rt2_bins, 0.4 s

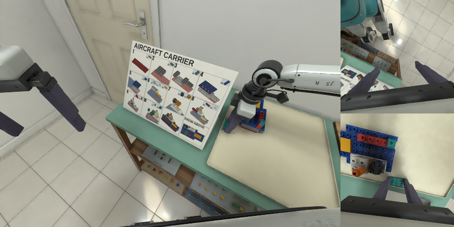R 451 -287 19, 3 6 -100, -87 49 0, 47. L 340 250 244, 0 0 -100, 0 100 0, 128. Base. Camera 146 -7 494, 64 -6 -77, -9 -100 0

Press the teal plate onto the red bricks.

0 124 123 164 127 128 155 184 128 128 128 128 128 128 0 128 128 128
